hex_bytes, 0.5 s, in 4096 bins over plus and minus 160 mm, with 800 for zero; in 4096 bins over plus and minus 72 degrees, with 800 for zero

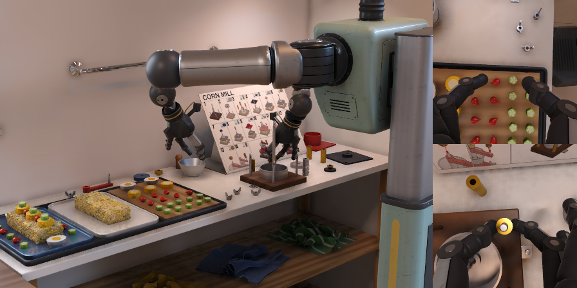R 200 682 2374, -31 87 38, 76 -2 65, 13, tips 0 -17 144, 23 78 145, 0 14 146, -23 78 145. L -69 592 2104, 38 86 34, 63 3 -77, 43, tips 0 32 145, 23 -102 129, 0 -30 146, -23 -103 129. Base. Camera 748, 0 26 97, 100 0 0

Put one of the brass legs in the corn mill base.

800800800800800800DD880074283A80080080080090A868800800800800800800800800800A6B800800800800800800800800800800800800800800800
